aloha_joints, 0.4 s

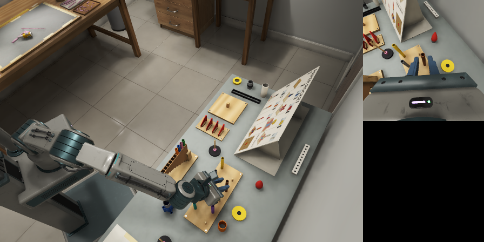R joints 65 57 14 69 49 36 87, 573 -550 884, 74 -4 -67, -5 -100 0, 24. Torso joints 474. Base. Camera 336 -794 1785, 25 52 -81, 82 -56 -11
[1.130, 0.991, 0.241, 1.209, 0.861, 0.636, 1.517, 0.22, 0.474, 0.000, 0.000, 0.000]

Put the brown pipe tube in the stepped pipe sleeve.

[1.104, 1.033, 0.235, 1.163, 0.860, 0.627, 1.528, 0.22, 0.475, 0.000, 0.000, 0.000]
